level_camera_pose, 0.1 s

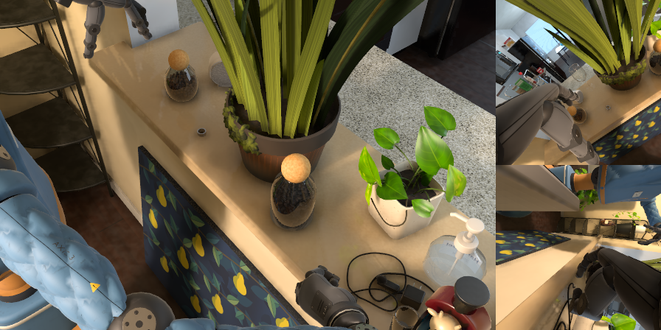R 148 815 463, 45 62 64, -83 5 55, 10, tips 17 28 107, 26 65 109, 6 44 75, -13 40 67. L -251 548 845, 0 100 0, -78 0 -62, 96, tips 17 13 122, 29 -106 123, 6 -107 125, -18 -107 121. Camera 833, 0 73 69, 100 0 0
R537704366545562564417505555010t500500500i500500500m500500500r500500500 L437637461500600500422500438096t500500500i500500500m500500500r500500500

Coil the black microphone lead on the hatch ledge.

R535699362545563563417504556010
